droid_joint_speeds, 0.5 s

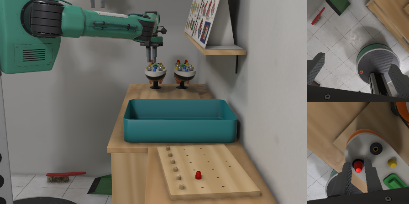R joints 83 -3 -78 52 -104 95 32, 706 80 164, 1 0 -100, 37 -93 1, 23. L joints 143 53 -125 94 120 -98 34, 552 373 437, 0 0 -100, 0 -100 0, 110. Torso joints 610. Base. Camera -349 -1546 431, 53 81 -24, 84 -55 0

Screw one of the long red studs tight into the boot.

[0.02, 0.01, -0.05, 0.01, 0.06, -0.03, -1.97, 0.80, 0.00, 0.00, 0.00, 0.00, 0.00, 0.00, 0.00, 0.00, 0.001, 0.000, 0.000, 0.000]
